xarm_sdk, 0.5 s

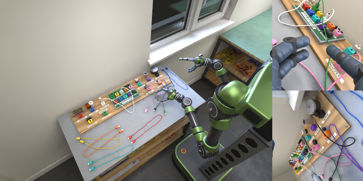R 562 -70 1024, 69 37 -62, -44 -46 -77, 126, tips 0 -75 145, 12 74 146, -12 74 146. L 518 250 906, 66 72 -23, 74 -56 37, 24, tips 0 22 146, 12 -20 147, -12 -20 147. Base. Camera -48 812 1995, 51 -33 -79, -56 -83 -2
right.set_servo_cartesian([562.2, -69.8, 1024.4, -128.8, -8.9, -54.4])
right.set_gripper_position(850)
right.move_thumb(0.0, -75.3, 145.3)
right.move_index(11.5, 73.8, 146.4)
right.move_middle(-11.5, 74.1, 146.4)
left.set_servo_cartesian([518.5, 250.0, 905.7, 122.3, -64.3, 107.7])
left.set_gripper_position(164)
left.move_thumb(0.0, 21.7, 145.7)
left.move_index(11.5, -19.6, 146.6)
left.move_middle(-11.5, -20.1, 146.8)
base.move(0.0, 0.0, 0.0)

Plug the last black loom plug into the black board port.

right.set_servo_cartesian([562.1, -69.9, 1024.5, -128.8, -8.9, -54.4])
right.move_thumb(0.0, -75.1, 145.1)
right.move_index(11.5, 73.8, 146.5)
right.move_middle(-11.5, 73.6, 146.6)
left.set_servo_cartesian([485.8, 277.3, 894.9, 156.9, -67.5, 93.5])
left.set_gripper_position(163)
left.move_thumb(0.0, 21.6, 145.7)
left.move_index(11.5, -19.8, 146.6)
left.move_middle(-11.5, -19.8, 146.8)
